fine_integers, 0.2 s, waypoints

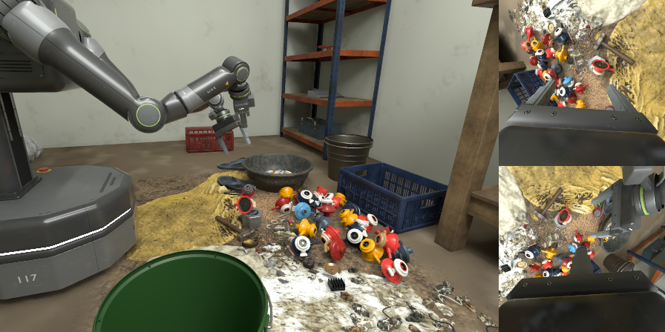R 665 -82 459, 26 44 -86, 16 86 49, 0. L 668 37 345, 34 -33 -88, -68 55 -48, 101. Camera 399 -1022 625, 28 91 -31, 96 -29 1
66549,-8233,45947,3299,28223,7113,0,66756,3669,34483,-12306,26138,-6890,10100

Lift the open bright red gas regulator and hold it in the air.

66568,-8333,43951,3352,28245,7242,0,66815,3657,32585,-12386,26176,-6960,10200
